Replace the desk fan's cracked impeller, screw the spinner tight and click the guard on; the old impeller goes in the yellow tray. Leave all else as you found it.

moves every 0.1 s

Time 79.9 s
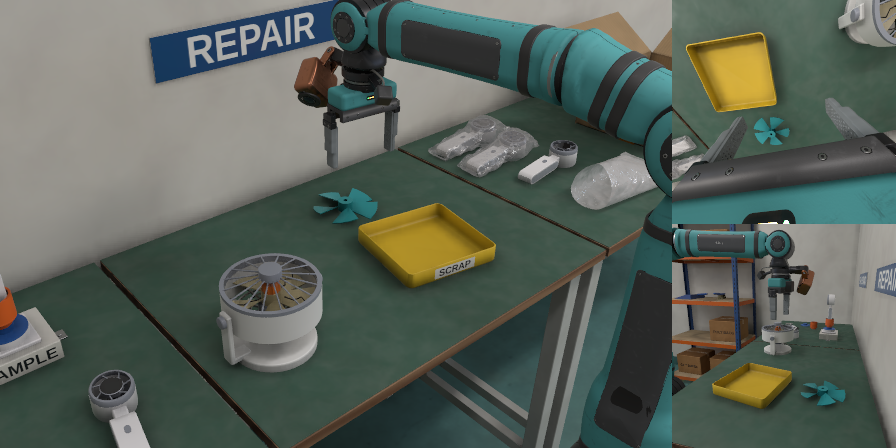C531 R510634529500600500416500445110

R501499499500500500460
R496500493502498502460
R490501482506494505460
R483503470510490508472
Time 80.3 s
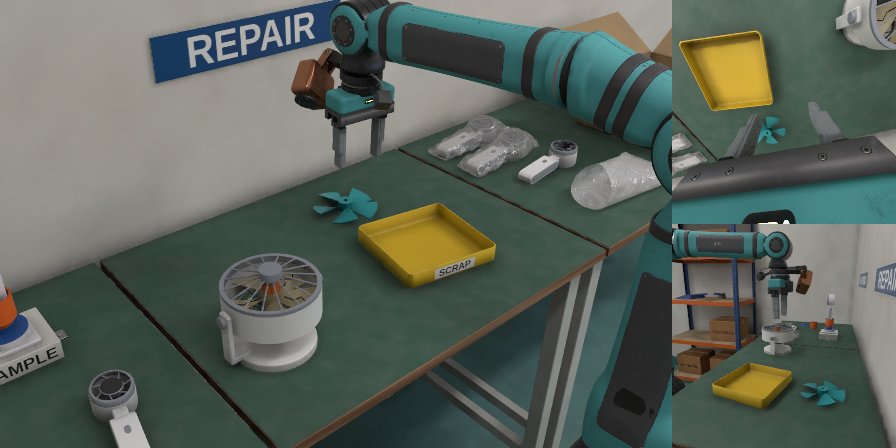C531 R508635526497600504418500442057

R478503462513487510500
R475504459513486511500
R474504458513485513500
R474504457512485514500
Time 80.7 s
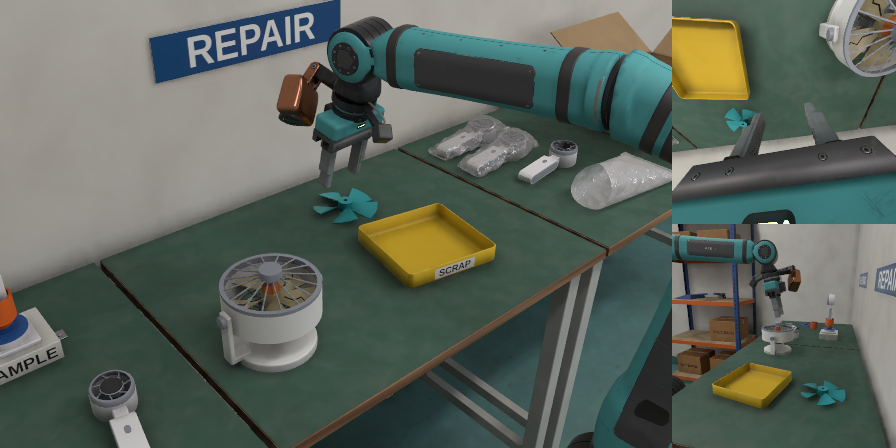C531 R499637512483597518429500429056

R473504456512485515500
R473503456511486515500
R473503455511485515500
R473503455510485515500
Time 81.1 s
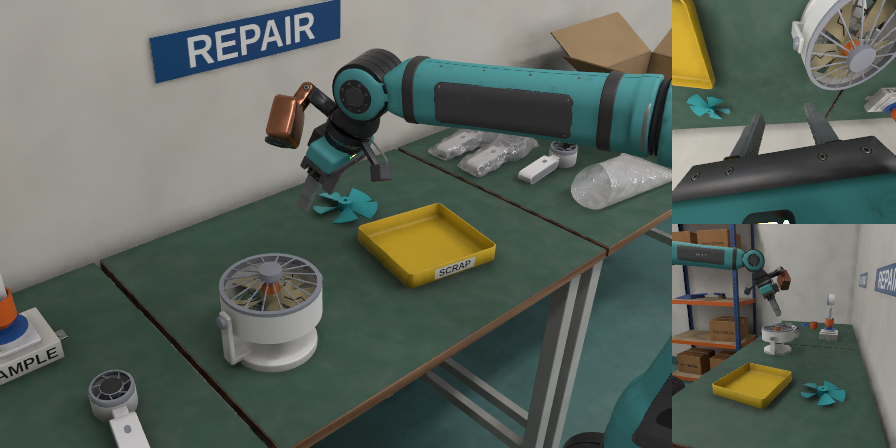C531 R489638497463589526443500418056

R473503454509485516500
R473503454508485517500
R473503454508485517500
R474504456507486517500
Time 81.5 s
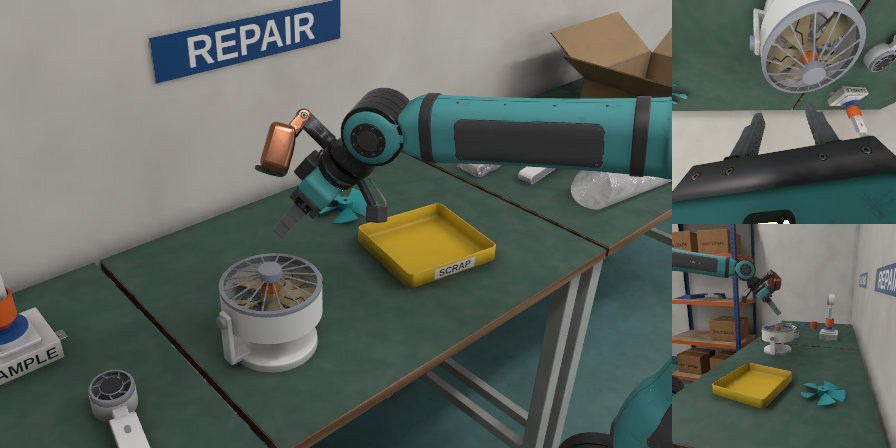C531 R479640481442577527458501409056

R476507459505487515500
R483512469503490512500
R490516481502494507500
R496515491501497504500
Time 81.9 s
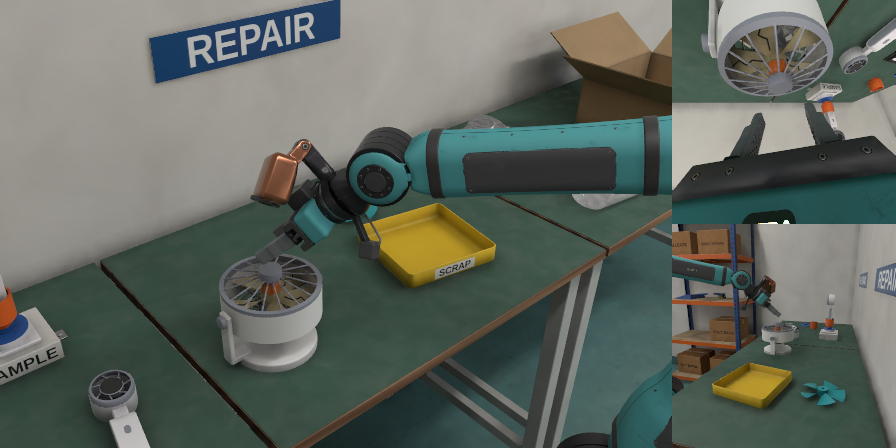C531 R473643472431568524468500405056

R499511497
hold
R501502499
hold
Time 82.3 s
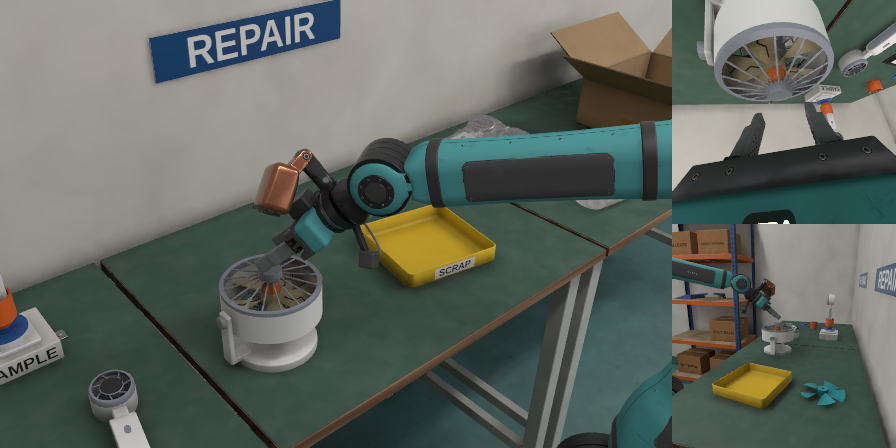C531 R473646471430567523469500405056

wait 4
R501498499
hold
hold
R501498499
hold
hold
R500500499
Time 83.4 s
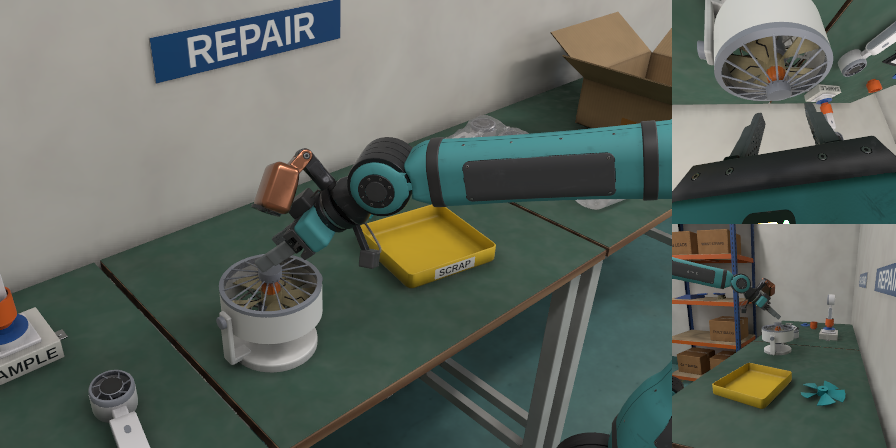C531 R473646471430567523469500405056

R498509501
R496517502
R496520502
R498516501
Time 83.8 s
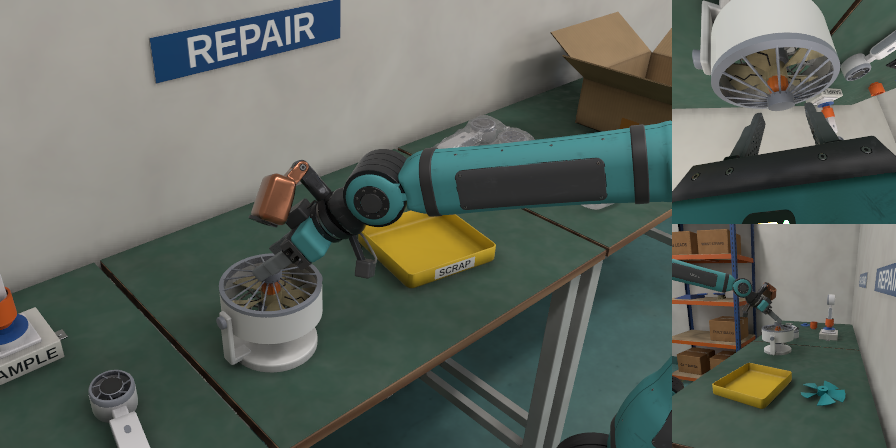C531 R472651472430567523469500405056

hold
R501503499
hold
hold
hold
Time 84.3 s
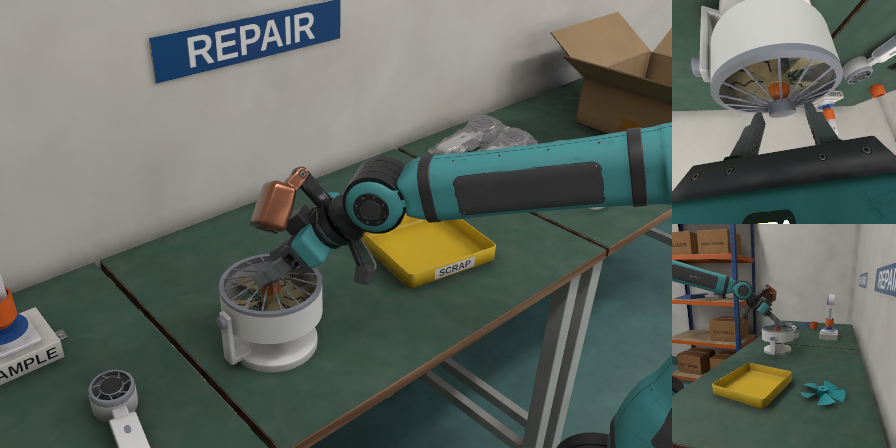C531 R471653472430567523469500405056

R501498499500500500460
R501498500500500500460
R501499500500500500460
R501499499500500500490
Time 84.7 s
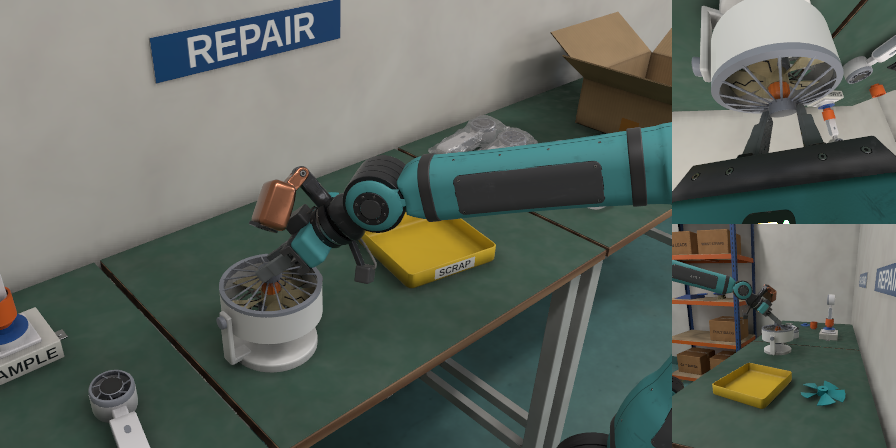C531 R471653472430567523469500405034

R501498499500500500490
R500492499500500500490
R501486499
R501479499
R501480499
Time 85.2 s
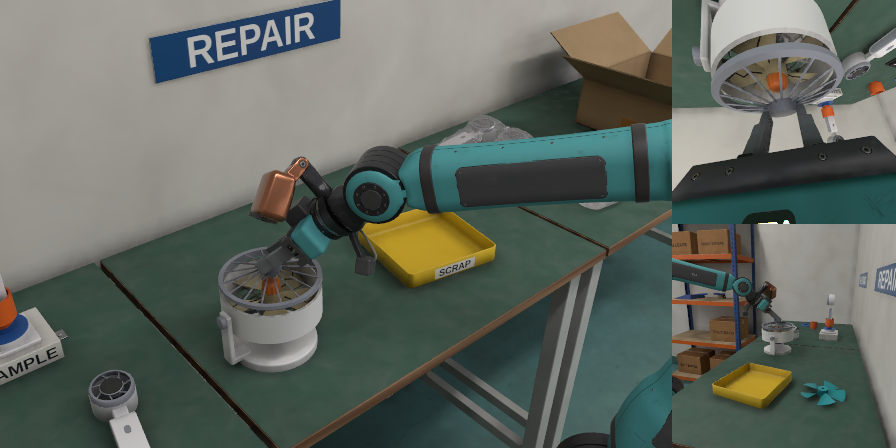C531 R472649472430567523469500405034

R500483499
R500487499
hold
R501496500
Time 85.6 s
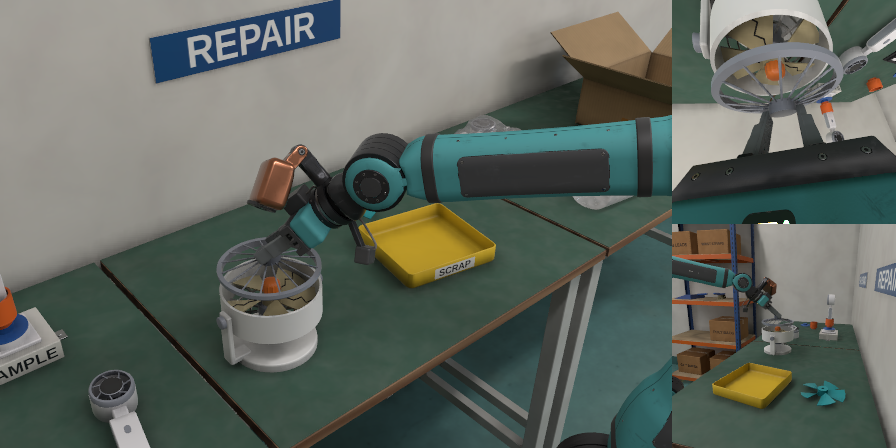C531 R471645472430567523469500405034

hold
hold
R501499499
R501499502500501500500
R502498516500503500500
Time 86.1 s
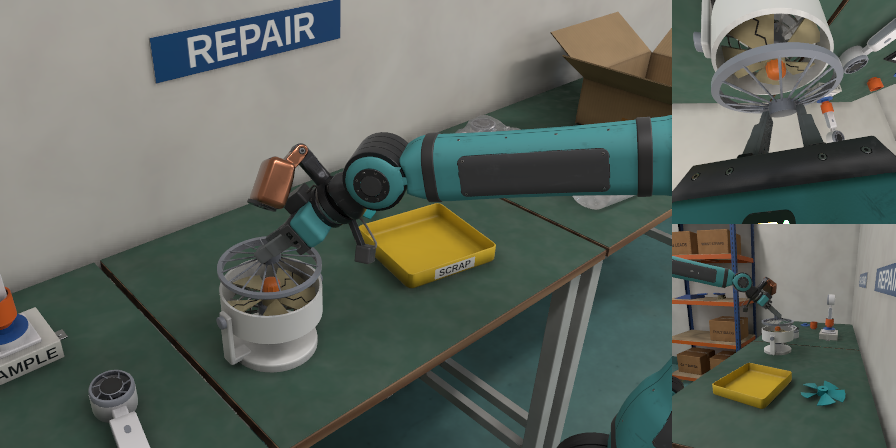C531 R471645472430567523469500405034

R502497534500507500500
R503496552501510500500
R503495562501511500500
R504495566501512500500
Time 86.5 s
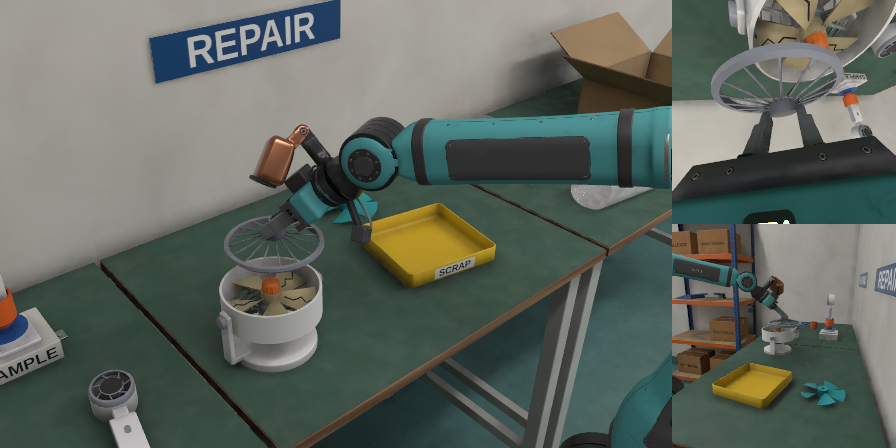C531 R472644490433568530458499409034

R505496567500513500500
R505495568501513500500
R505497568501513500500
R504507564501512500500
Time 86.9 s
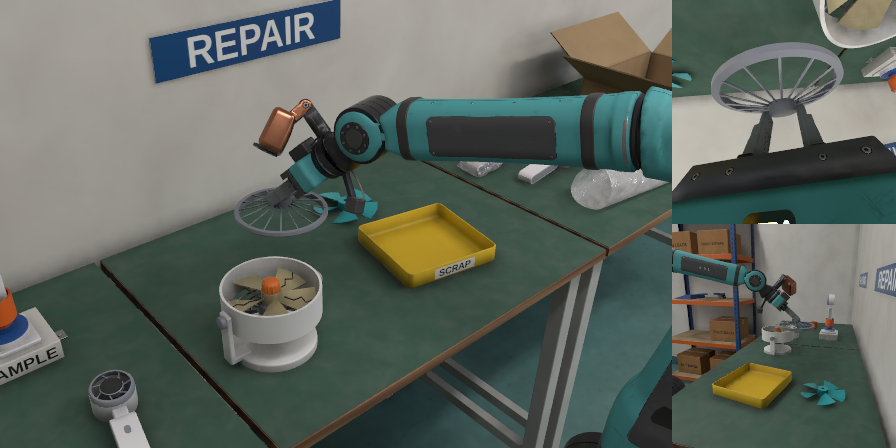C531 R474643514438568540445499416034

R504521557501511500500
R503539539501508500500
R502552522
R502561508
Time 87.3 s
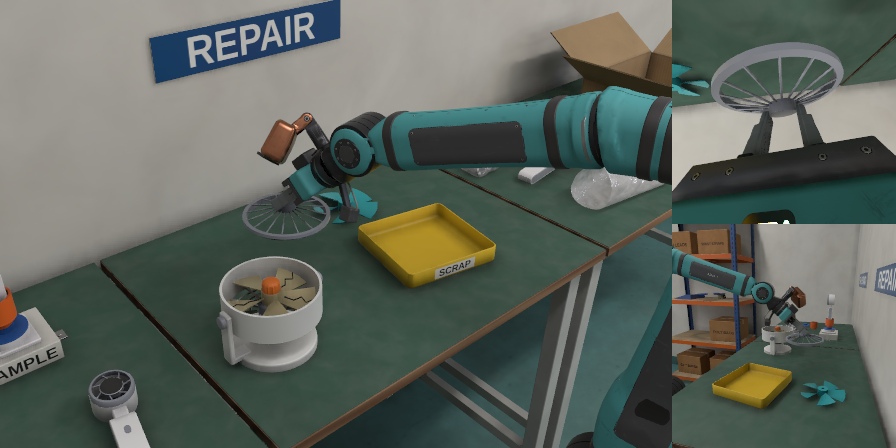C531 R475657527442567545438500421034

R501562502
R501556500
R501547499
R501533499
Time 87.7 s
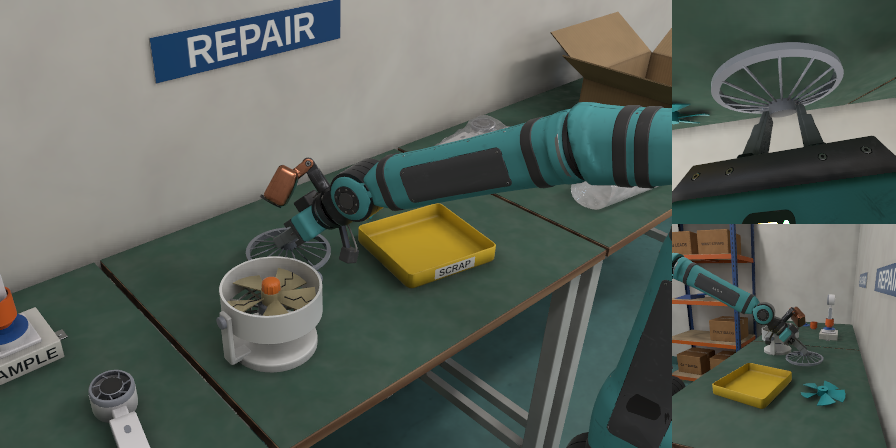C531 R475676527442567546438500421034

R501522499
R501510499
R501504499
hold
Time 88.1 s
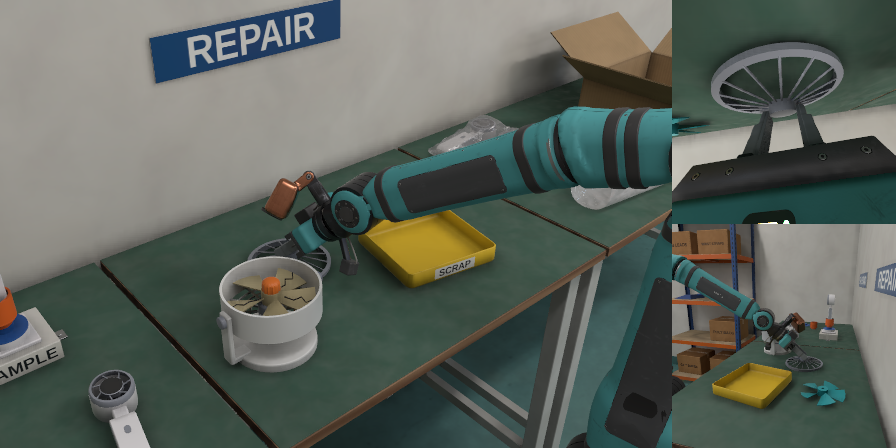C531 R475681527442567546438500421034

hold
R501499500500500500512
hold
hold
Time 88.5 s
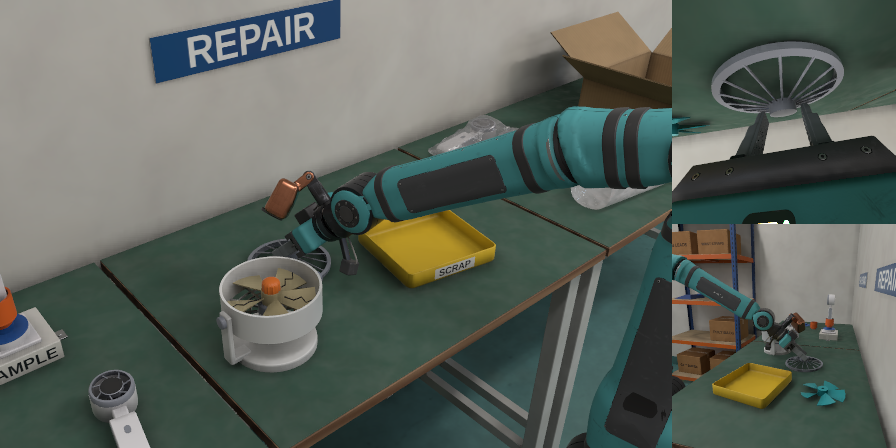C531 R475681527442567546438500421046

hold
R500496499
R500482499
R500465499
R501450497497502501500
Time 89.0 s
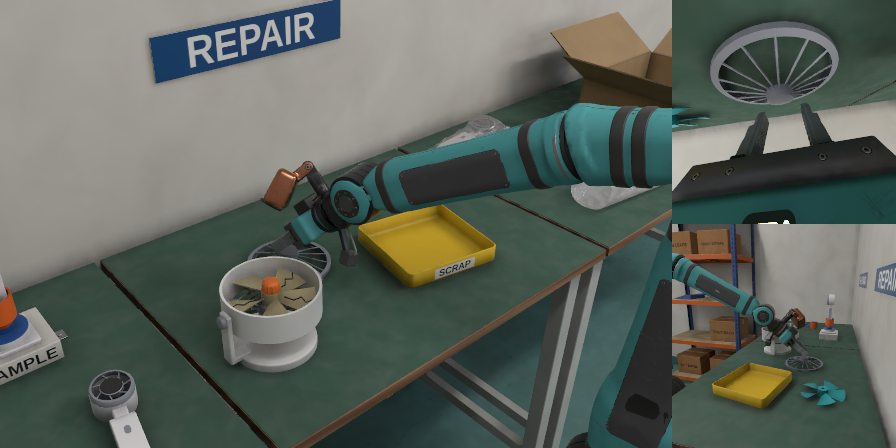C531 R475674527442568545438500421046

R501444492493505502500
R500448480481514504500
R499456468470524505500
R499469458463532505500
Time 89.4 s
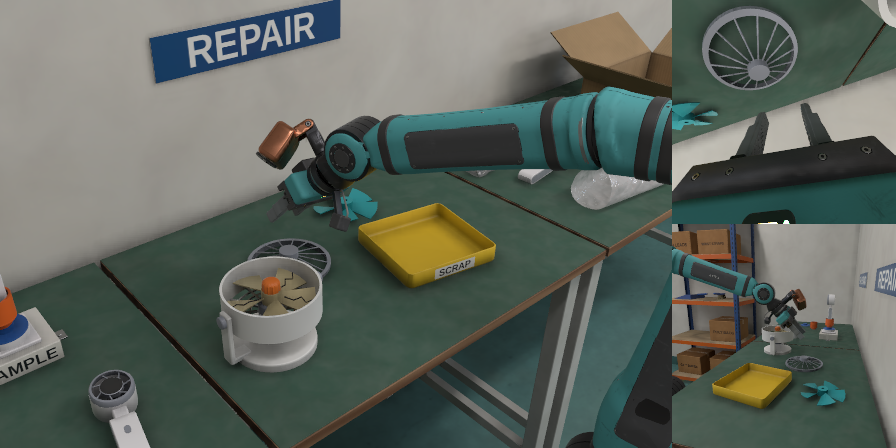C531 R475657520446575539425479437046

R499480455461537503500
R499487453462541501500
R499489453463543499500
R499489452465546497500
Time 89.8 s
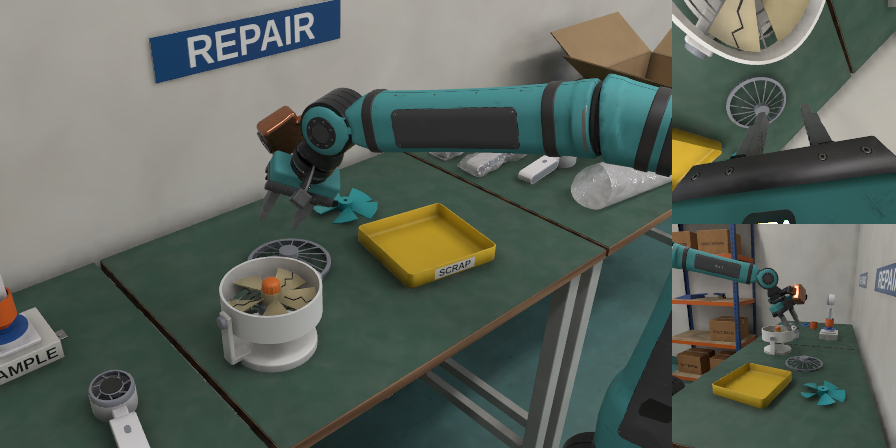C531 R474652504460588524408460494046

R499489451467548495500
R500489450471551492500
R500489449474552489500
R500489450478553486500
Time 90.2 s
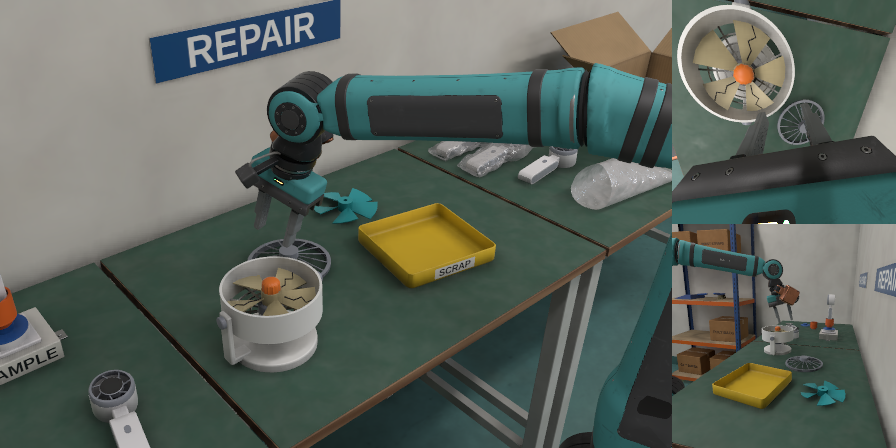C531 R473648487479597510423477559046

R500490452482553485500
R500499459487546486500
R501509467491536488500
R501516480495522492500
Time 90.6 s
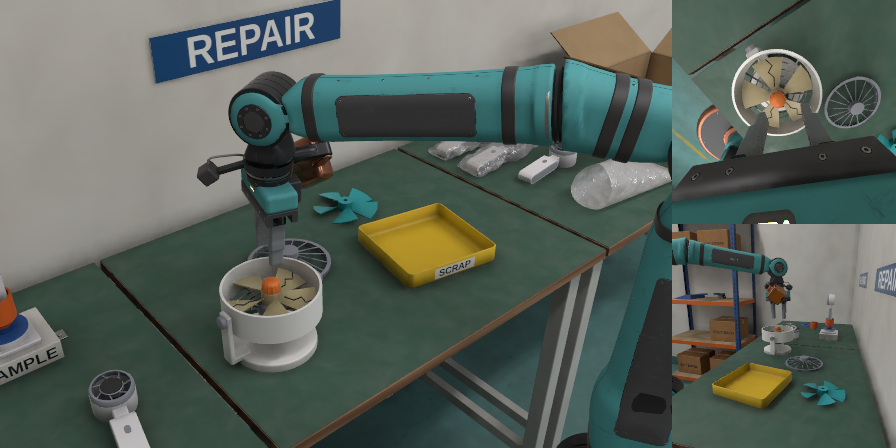C531 R473649473497600501462498593046

R501517490
R501512497499503498500
hold
hold
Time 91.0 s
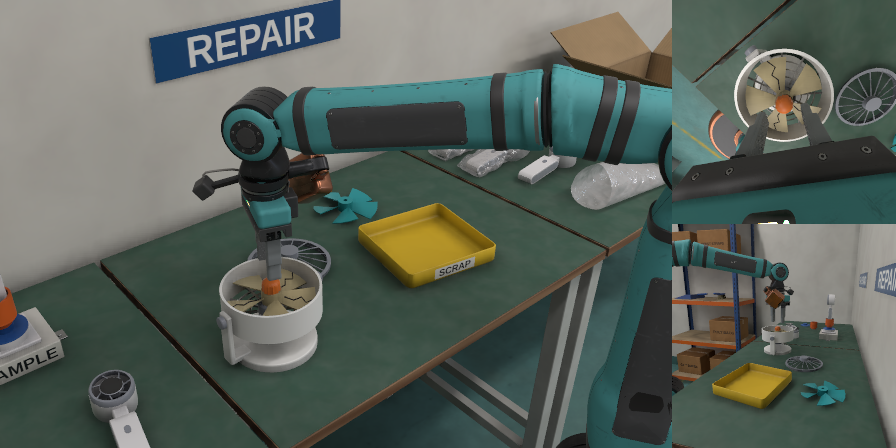C531 R473653472500600500468500595046

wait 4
R502499500
hold
hold
hold
R502511500
R502522500
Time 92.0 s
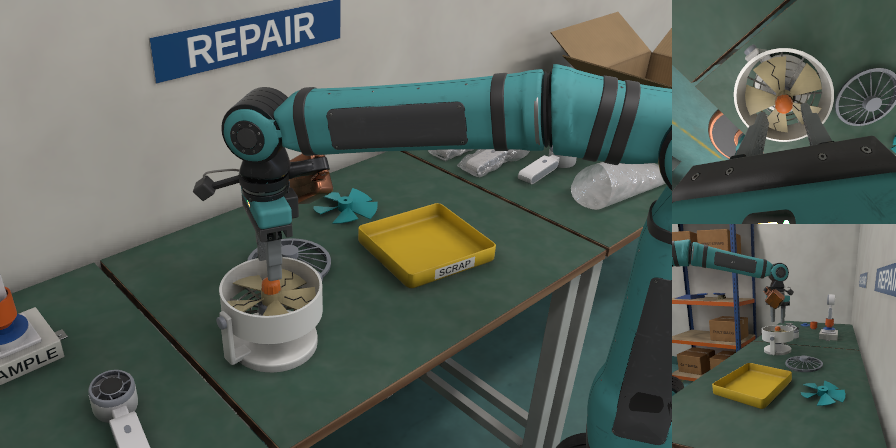C531 R473653472500600500467500595046

R502526500
R501520500
R501510500
hold
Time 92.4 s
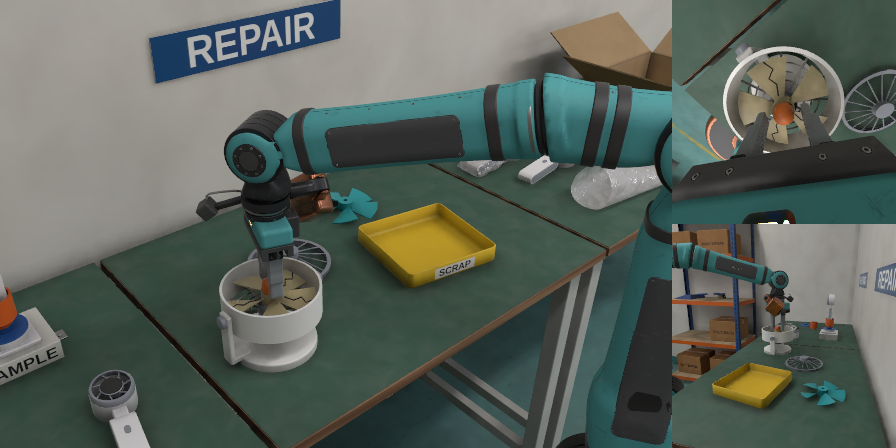C531 R473662472500600500467500595046

hold
hold
R502499500500499501460
R501499500500498500460
R501501499500495500460
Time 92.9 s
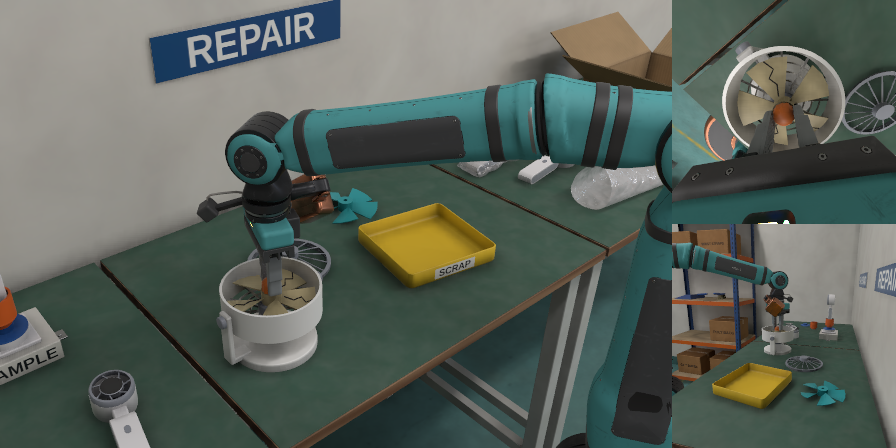C531 R473662472500600500466500594026

R501503500500489500473
R501503500500471500500
R501503500500453500500
R501503500500439500500
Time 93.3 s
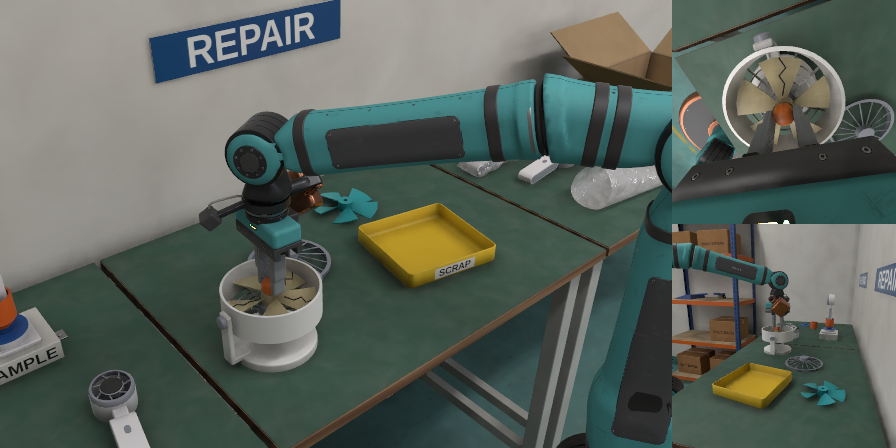C531 R473662472500600500441500581026

R501503500500434500500
R501503499500432500500
R501502499500432500500
R501501499500432500500
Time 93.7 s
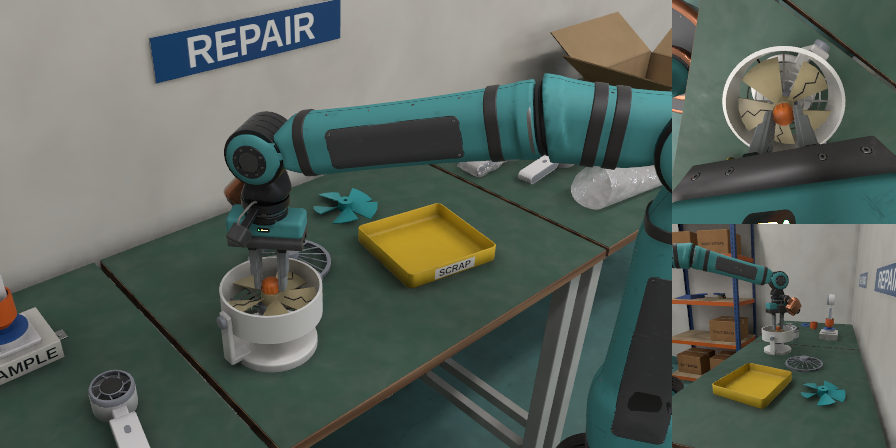C531 R473662472500600500400500504026

R501500499500433500500
R502499499500433500500
R502499499499432500500
R502499499499432500500
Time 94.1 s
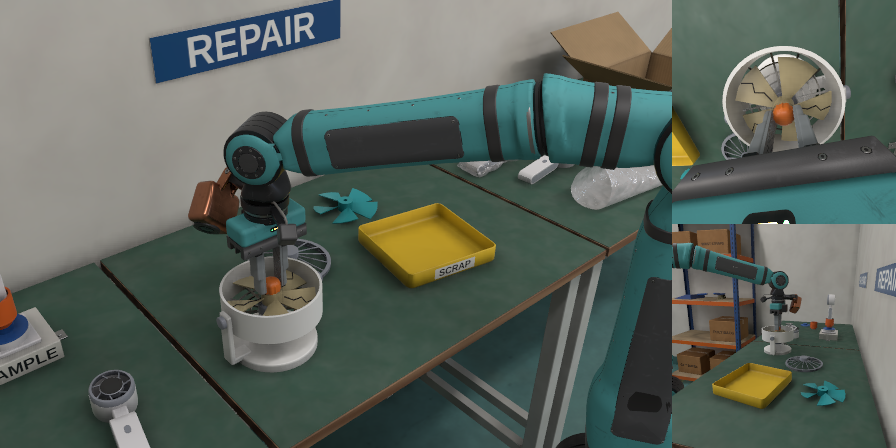C531 R473662472500600501421500439026

R502499499499432500500
R502499500499432500500
R502499500499432500500
R502499500499433500500
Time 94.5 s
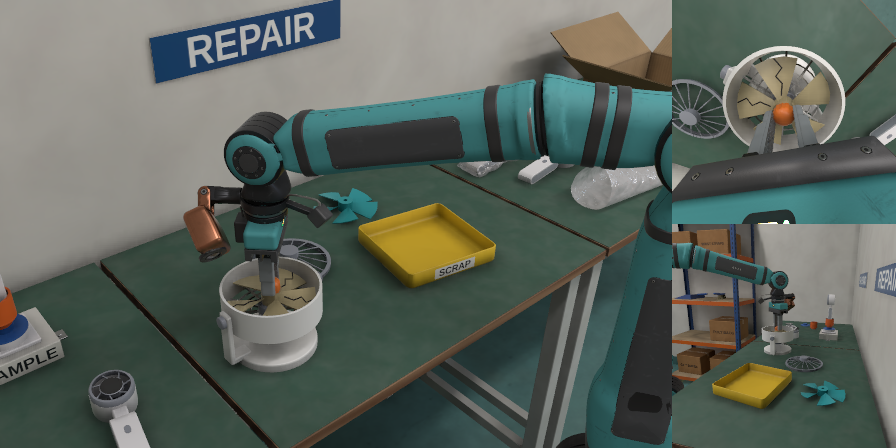C531 R473662472500600501501501400026

R502499500499433500500
R502499500500433500500
R502499500500432499500
R502499500500432499500
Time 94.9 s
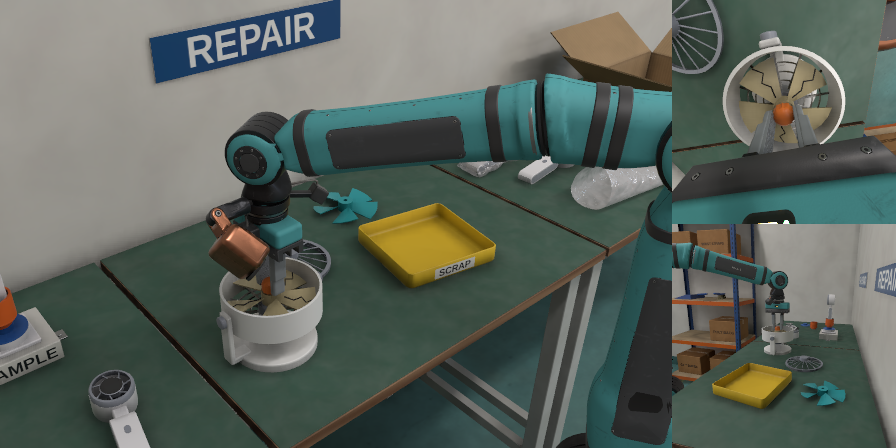C531 R473662471499600500573501431026

R502499500500432499500
R502499501500433499500
R502499501500433499500
R502499501500432499500
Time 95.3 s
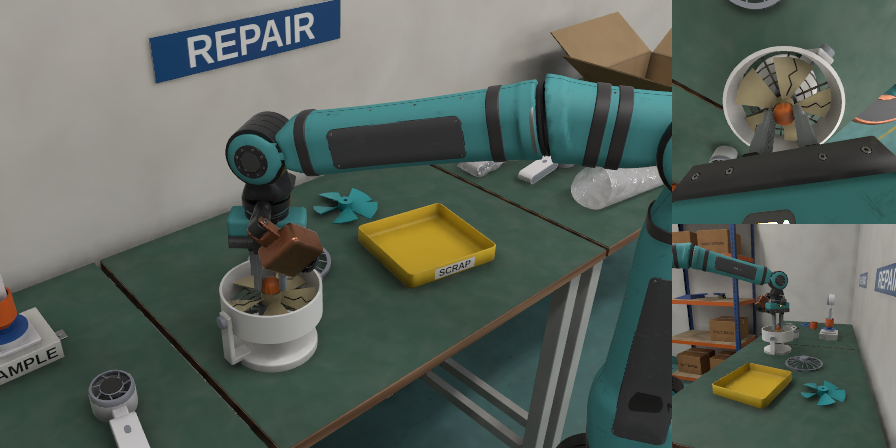C531 R473662471499600500600501505026

R502499501500434499500
R501499501500450499500
hold
R501499501501490500500
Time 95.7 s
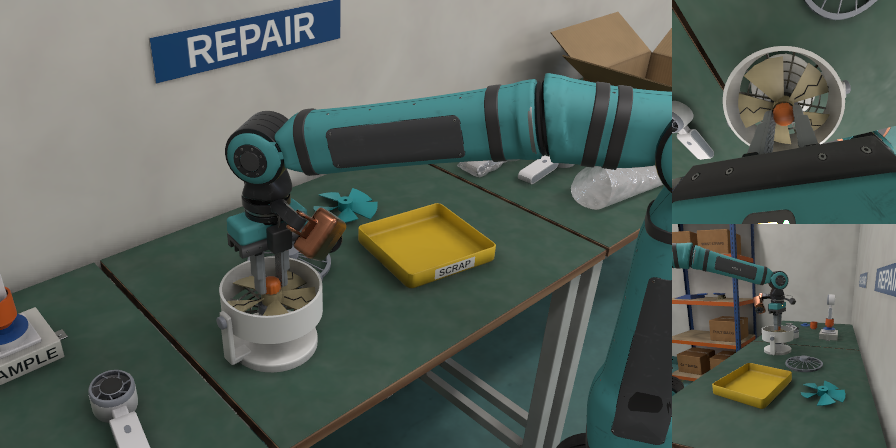C531 R473662471500600499583501555026

R501499501501498500500
hold
R501499501501502500512
R501499501501519500500
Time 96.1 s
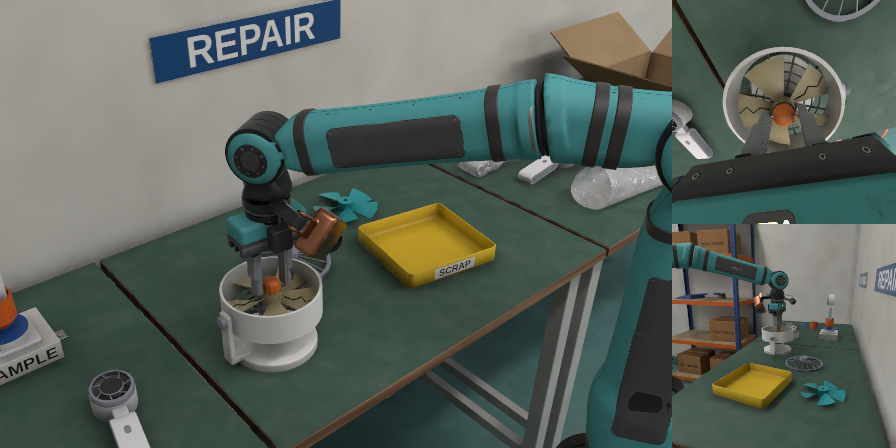C531 R473662472500600500584500555038

R501499500501541500500
R502499499500559500500
R502499499500567500500
R501499500500568500500
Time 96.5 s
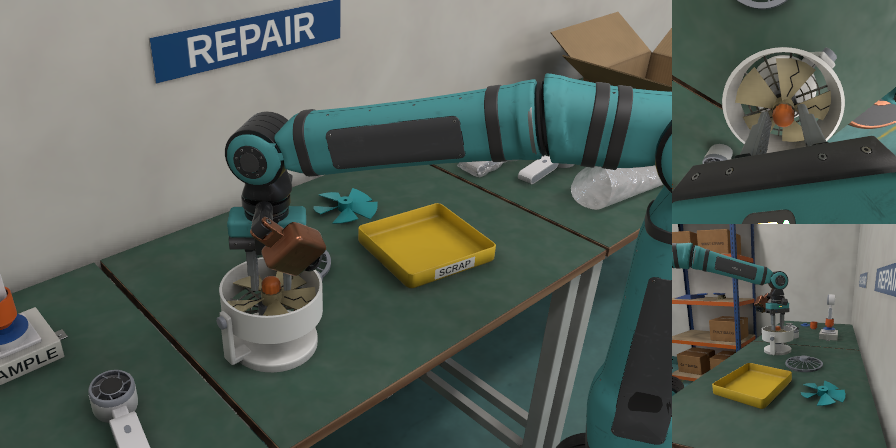C531 R473662472500600500600500490038

R501498500500569500500
R501498500500569500500
R501498500500569501500
R501499500500568501500
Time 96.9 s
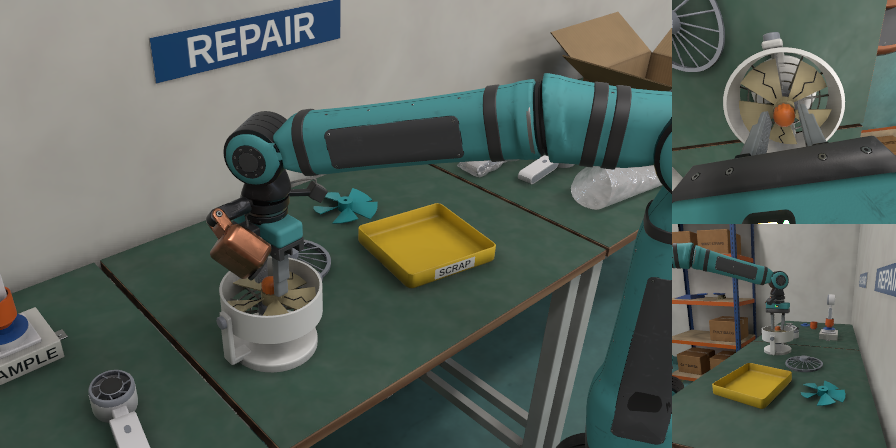C531 R473662472500600500560500420038

R501499500500568501500
R502499499500569500500
R502499499500569500500
R501499499500569500500
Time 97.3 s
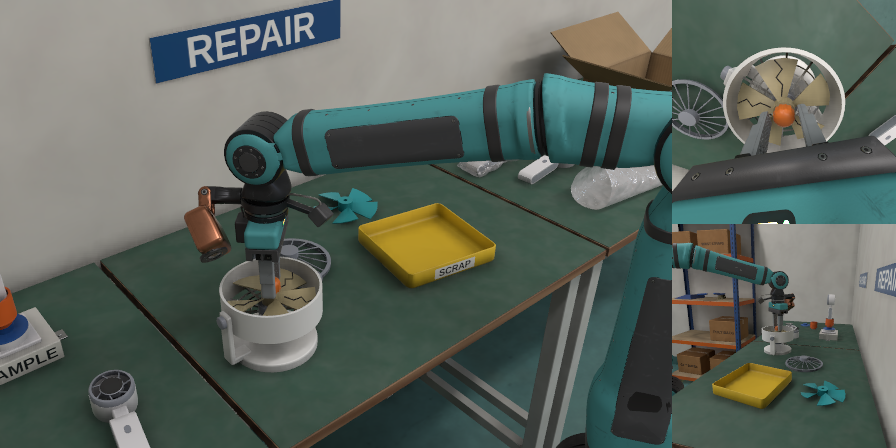C531 R473662472500600500481500402038

R501499500500568500500
R501498500501568500500
R501498500501569500500
R501498500501569500500
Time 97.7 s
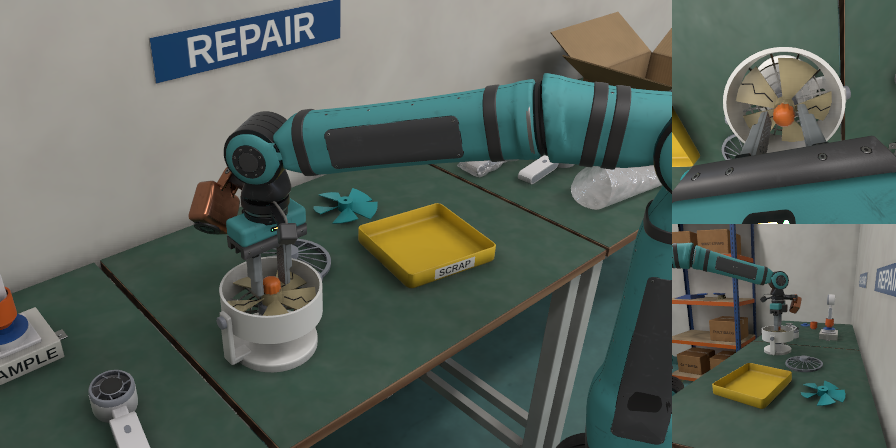C531 R473662472500600500415500448038

R501499500500569501500
R502499500500568500500
R502499499500568500500
R501499499500569500500
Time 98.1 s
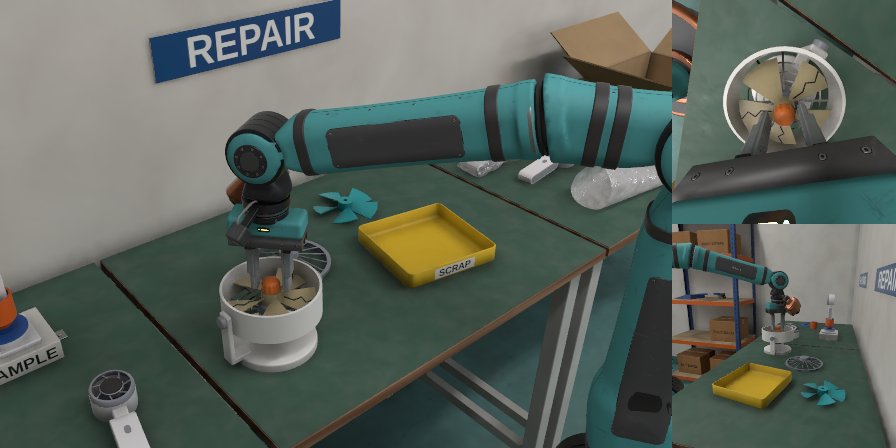C531 R473662472500600499401500517038

R501499499501569500500
R501499500501569500500
R501499500500567500500
R501499500500550500500
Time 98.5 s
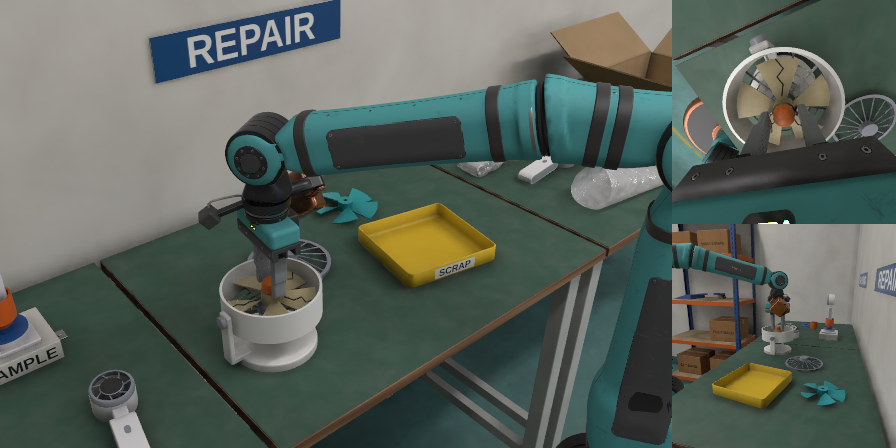C531 R473662472500600500446499584038

hold
R502498500500509499500
hold
R501499500
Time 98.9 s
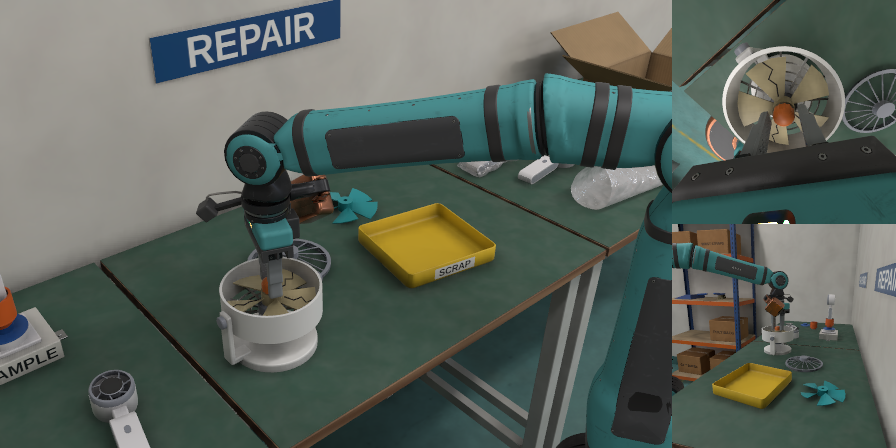C531 R473662472500600500468500595038

R501499499500498500462
R501499499500481501500
R501498500500459501500
R501498500500440500500
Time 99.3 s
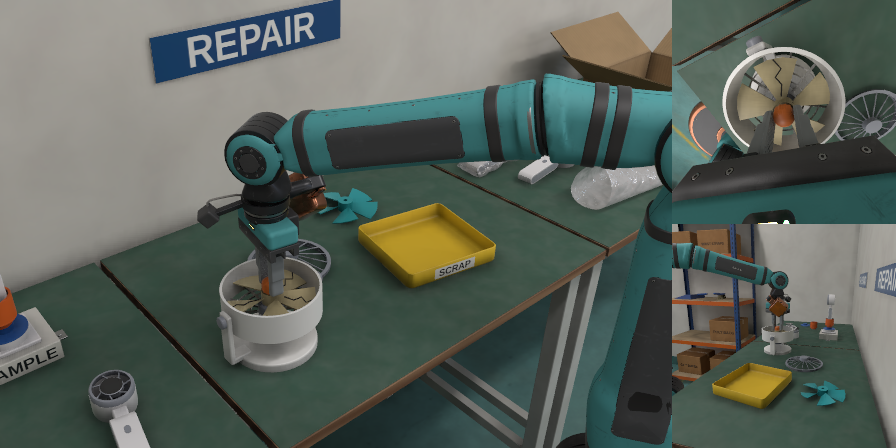C531 R473662472500600500443500582027

R501498500500433500500
R501498500500431500500
R501498500500431500500
R501498500500431500500
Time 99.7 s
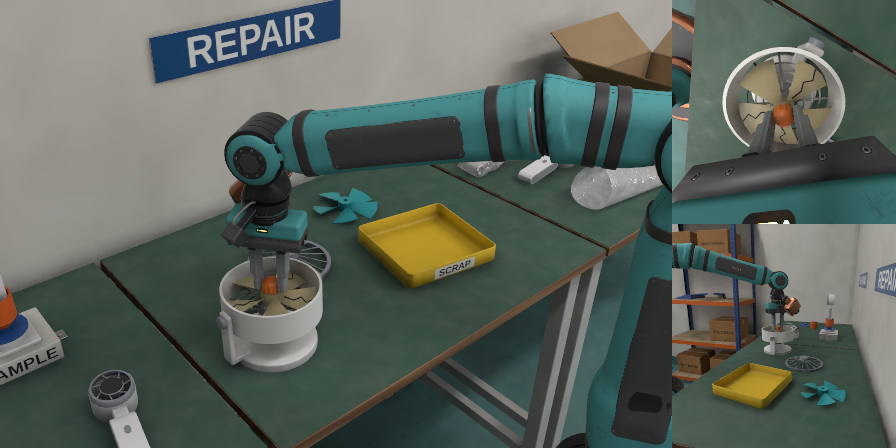C531 R473662472500600500401500513027

R501498500500432500500
R501498500500432500500
R501498500500432500500
R501498500500431500500
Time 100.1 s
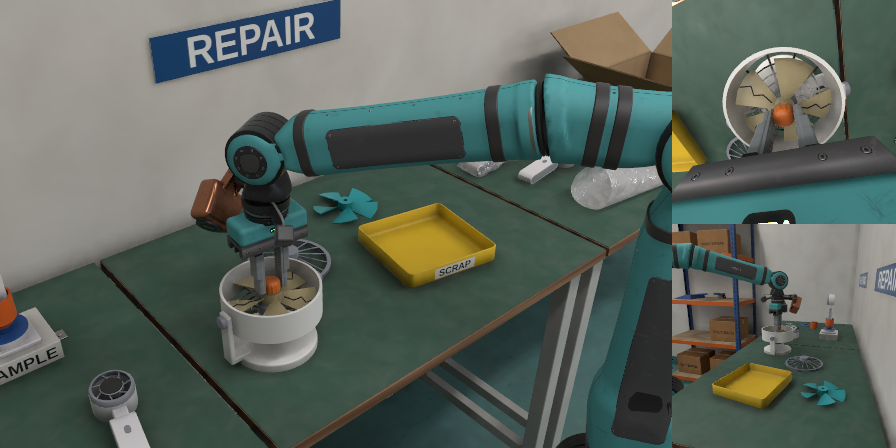C531 R473662472500600500417500444027

R501498500500431500500
R501498500500431500500
R501498500500431500500
R501498500500431500500
